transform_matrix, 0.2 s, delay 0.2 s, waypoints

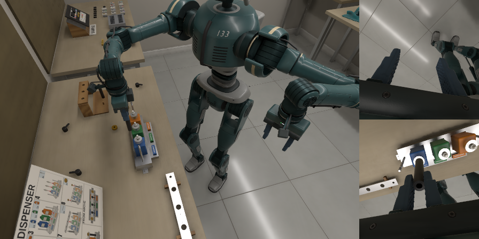R 529 -51 1103, -1 -1 -100, -56 -83 2, 17. L 258 409 1109, 0 -1 -100, 0 -100 1, 60. Base. Camera 771 486 1687, -47 -48 -74, -70 71 -2
right matrix: 0.829 -0.559 -0.012 0.529 -0.559 -0.829 -0.011 -0.051 -0.004 0.016 -1.000 1.103; gripper: 0.017
left matrix: 1.000 0.003 -0.003 0.258 0.003 -1.000 -0.005 0.409 -0.003 0.005 -1.000 1.109; gripper: 0.060
base: 0.000 0.000 0.000

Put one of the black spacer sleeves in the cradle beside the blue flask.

right matrix: 0.866 -0.500 -0.003 0.540 -0.500 -0.866 -0.009 0.012 0.002 0.010 -1.000 1.101; gripper: 0.014
left matrix: 1.000 -0.005 -0.004 0.258 -0.005 -1.000 -0.004 0.410 -0.004 0.004 -1.000 1.108
